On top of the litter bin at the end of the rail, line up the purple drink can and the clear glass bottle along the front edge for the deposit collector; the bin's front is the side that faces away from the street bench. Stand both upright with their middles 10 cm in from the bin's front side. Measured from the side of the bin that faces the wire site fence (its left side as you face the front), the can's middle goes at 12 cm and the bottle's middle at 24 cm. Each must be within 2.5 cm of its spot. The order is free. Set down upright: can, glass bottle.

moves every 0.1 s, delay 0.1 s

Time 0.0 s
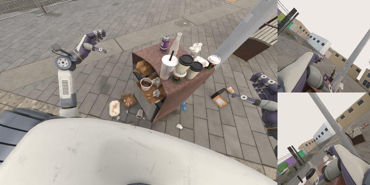C560 R602574303442511581576472558096t515488623i521606624m504606625r487607622l472604602e592611178 L454575374598503517515535408096t515512623i521394624m504394625r487393622l472396602e414627274 E515560

hold
R500498500 L500498500
R500493500e500493500 L500493500e500493500
R500485500e500484500 L500485500e500485500
R500478500e500479500 L500478500e500479500
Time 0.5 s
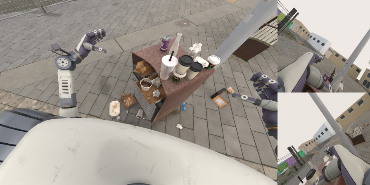C560 R602574303442511581576471558096t515488623i521606624m504606625r487607622l472604602e592611178 L454574374598503517515535408096t515512623i521394624m504394625r487393622l472396602e413627274 E515560

R500474500e502479501 L500474500e498477502
R500475500e502479501 L500475500e498478502
R500478500e501479500 L500478500e499479501
R500480500e500480500 L500480500e500480500
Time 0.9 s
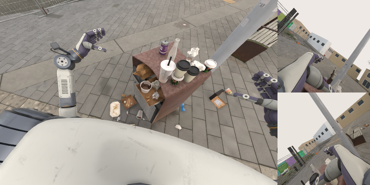C560 R602572303442511581576471558096t515488623i521606624m504606625r487607622l472604602e593611178 L454573374598503517515535408096t515512623i521394624m504394625r487393622l472396602e413626274 E515560

R500480500e500480500 L500480500e500480500
R500480500e499480500 L500480500e500480500
R500480500e500479500 L500479500e500479500
R500480500e500480500 L500480500e500480500
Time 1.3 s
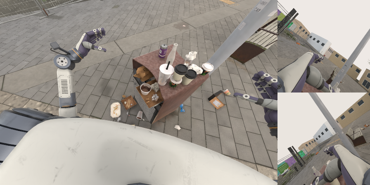C560 R602572303442511581576471558096t515488623i521606624m504606625r487607622l472604602e593611178 L454573374598503517515535408096t515512623i521394624m504394625r487393622l472396602e413626275 E515560

R500481500e499480500 L500481500e501480499
R500481500e499479500 L500481500e501480499
R500484500e498479499 L500484500e502481498
R500490500e497484498 L500490500e503486497
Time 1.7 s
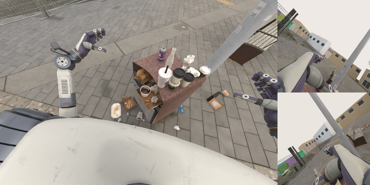C560 R602573303442511581576472558096t515488623i521606624m504606625r487607622l472604602e593611178 L454574374598503517515535408096t515512623i521394624m504394625r487393622l472396602e413626274 E515560

R500496500
hold
hold
L500499500
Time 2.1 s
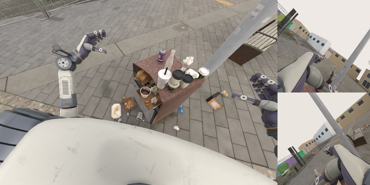C560 R602574303442511581576472558096t515488623i521606624m504606625r487607622l472604602e592611178 L454575374598503517515535408096t515512623i521394624m504394625r487393622l472396602e414627274 E515560

hold
B500500498
B500500491
B500500480
B500500468
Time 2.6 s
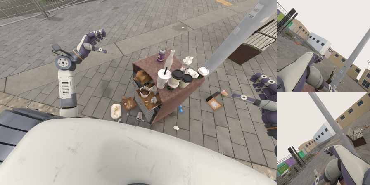C560 R602574303442511581576471558096t515488623i521606624m504606625r487607622l472604602e592611177 L454575374598503517515535408096t515512623i521394624m504394625r487393622l472396602e414627275 E515560

B499500456
B499500447
B499500439
B499500431
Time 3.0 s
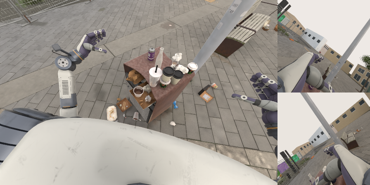C560 R602574303442511581576471558096t515488623i521606624m504606625r487607622l472604602e591611175 L454575374598503517515535408096t515512623i521394624m504394625r487393622l472396602e415627276 E515560

B499500428
B499500424
B499500424
B500499424
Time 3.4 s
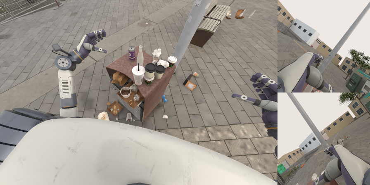C560 R602574303442511581576472558096t515488623i521606624m504606625r487607622l472604602e591611175 L454575374598503517515535408096t515512623i521394624m504394625r487393622l472396602e415627276 E515560

B500499427
B499500433
B499500440
B499500447
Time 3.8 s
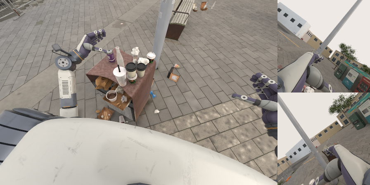C560 R602574303442511581576472558096t515488623i521606624m504606625r487607622l472604602e591611175 L454575374598503517515535408096t515512623i521394624m504394625r487393622l472396602e414627275 E515560

B500500456
B500499468
B500500480
B500500491
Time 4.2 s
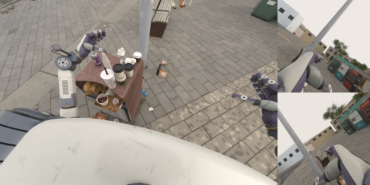C560 R602574303442511581576472558096t515488623i521606624m504606625r487607622l472604602e592611177 L454575374598503517515535408096t515512623i521394624m504394625r487393622l472396602e414627274 E515560

hold
hold
hold
hold
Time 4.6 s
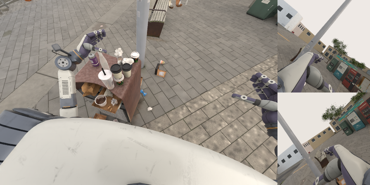C560 R602574303442511581576471558096t515488623i521606624m504606625r487607622l472604602e592611178 L454575374598503517515535408096t515512623i521394624m504394625r487393622l472396602e414627274 E515560

E501499
E517487
E545465
E577440
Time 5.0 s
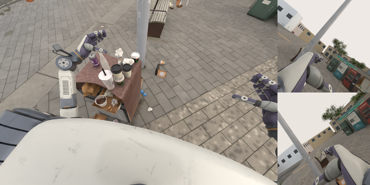C558 R605574299445511583578471555096t515488623i521606624m504606625r487607622l472604602e590611174 L459575375599503514512535407096t515512623i521394624m504394625r487393622l472396602e415627277 E517558

E597424
E598423
E578439
hold
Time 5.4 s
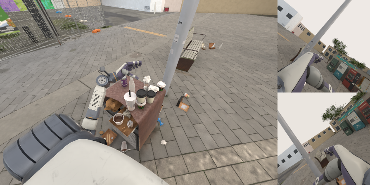C541 R621579251481511598593471521096t515488623i521606624m504606625r487607622l472604602e559616142 L515580378597503475475535410096t515512623i521394624m504394625r487393622l472396602e437632303 E540541

hold
hold
hold
hold
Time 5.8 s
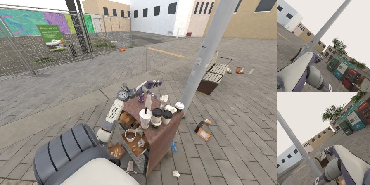C536 R622580237493511599595472510096t515488623i521606624m504606625r487607622l472604602e548617135 L532581374593503464465535413096t515512623i521394624m504394625r487393622l472396602e445633310 E546536

hold
hold
L496505511499497504500t500496501i500505501m500505500r500505500l500503502
L491509524498494508500
L487513534496491511500m500505500r500505500l500503502
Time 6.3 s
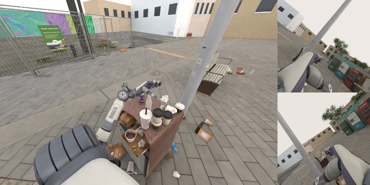C536 R622581237493511599595472510096t515488623i521606624m504606625r487607622l472604602e548617135 L530583379594508467467532411096t515509624i521399625m504398625r488397622l472398604e443632312 E546536

L486516539496489513500t500494501i500502500m500500501
L485517541496488514500t500499500i500501500m500501500
L486516542496488514500
L486516542496488514500i500499500
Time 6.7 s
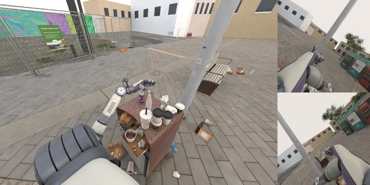C536 R622580237493511599595471510096t515488623i521606624m504606625r487607622l472604602e548617135 L524591397595525482477521405091t515506624i521401625m504399625r488399622l472399604e436625320 E546536

L486517542496488514500
L486517542495488514500
L486516542496489514500
L486517543496488515500
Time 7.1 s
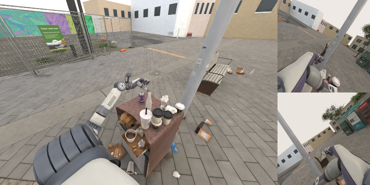C536 R622580237493511599595471510096t515488623i521606624m504606625r487607622l472604602e548617135 L517599415590543495490511401092t515507624i521399625m504400625r488399622l472399604e434616329 E546536

L486517543496488515500
L486517543496488514500
L487517541496488514500
L488520539496488515500
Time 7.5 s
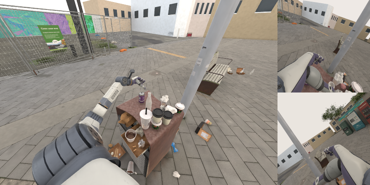C536 R622580237493511599595471510096t515488623i521606624m504606625r487607622l472604602e548617135 L511607434579561506505504400092t515507624i521399625m504400625r488399622l472399604e436608338 E546536

L489523536496488515500
L491528531496488514500
L493533527496488514500
L496535520496489513500
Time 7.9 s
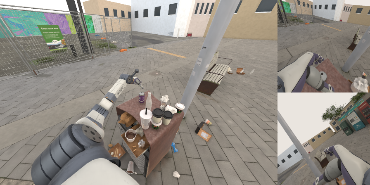C536 R622580237493511599595471510096t515488623i521606624m504606625r487607622l472604602e548617135 L506619448563577514522500402092t515507624i521399625m504400625r488399622l472399604e445604345 E546536

L498536515496490512500
L499533510497492511500
L499527507498493509500
L499521506498494506500
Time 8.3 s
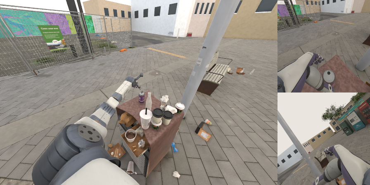C536 R622581237493511599595472510096t515488623i521606624m504606625r487607622l472604602e548617135 L504633453548586517534500406092t515507624i521400625m504400625r488399622l472399604e453603347 E546536

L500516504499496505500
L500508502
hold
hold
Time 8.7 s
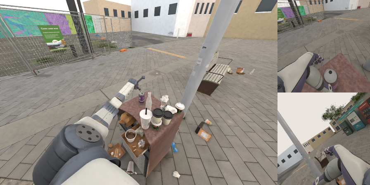C536 R622581237493511599595472510096t515488623i521606624m504606625r487607622l472604602e548617135 L504637455543588518537501407092t515507624i521400625m504400625r488399622l472399604e456603348 E546536

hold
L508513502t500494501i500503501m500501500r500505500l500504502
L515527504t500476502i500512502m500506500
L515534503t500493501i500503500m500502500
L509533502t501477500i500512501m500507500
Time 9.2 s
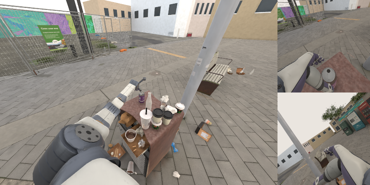C536 R622580237493511599595471510096t515488623i521606624m504606625r487607622l472604602e548617135 L508644456544588518537500407075t515494626i521407627m504403625r488403622l472402606e462604348 E546536

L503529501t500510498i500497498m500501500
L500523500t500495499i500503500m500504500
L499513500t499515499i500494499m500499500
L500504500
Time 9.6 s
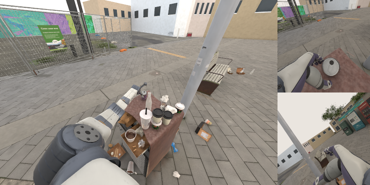C536 R622580237493511599595471510096t515488623i521606624m504606625r487607622l472604602e548617135 L510656456544588518537500407070t515492625i521408626m504406625r488404622l472403606e466605347 E546536

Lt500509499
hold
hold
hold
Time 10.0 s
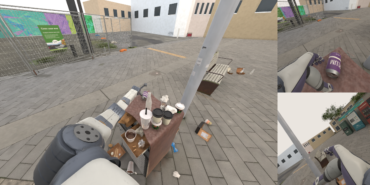C536 R622580237493511599595471510096t515488623i521606624m504606625r487607622l472604602e548617135 L510656456544588518537501407081t515501624i521405626m504405625r488404622l472403606e466605347 E546536

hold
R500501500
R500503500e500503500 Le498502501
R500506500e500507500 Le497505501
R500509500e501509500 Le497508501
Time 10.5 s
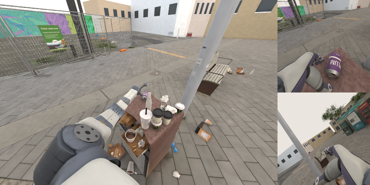C536 R622581237493511599595472510096t515488623i521606624m504606625r487607622l472604602e548618135 L509655456543588518537501407081t515501624i521405626m504405625r488404622l472403606e466605347 E546536

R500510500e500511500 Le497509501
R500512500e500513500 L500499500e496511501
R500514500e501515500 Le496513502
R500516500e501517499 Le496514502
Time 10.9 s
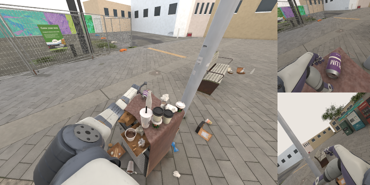C536 R622581237493511599595472510096t515488623i521606624m504606625r487607622l472604602e548618135 L509650456543588518537501407081t515501624i521405626m504405625r488404622l472403606e464605348 E546536

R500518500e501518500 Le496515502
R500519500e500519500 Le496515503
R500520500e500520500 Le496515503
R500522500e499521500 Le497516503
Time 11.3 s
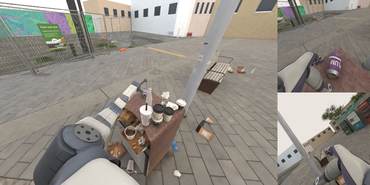C536 R622581237493511599595471510096t515488623i521606624m504606625r487607622l472604602e548619135 L509642456543588518537500407081t515501624i521405626m504405625r488404622l472403606e462604349 E546536

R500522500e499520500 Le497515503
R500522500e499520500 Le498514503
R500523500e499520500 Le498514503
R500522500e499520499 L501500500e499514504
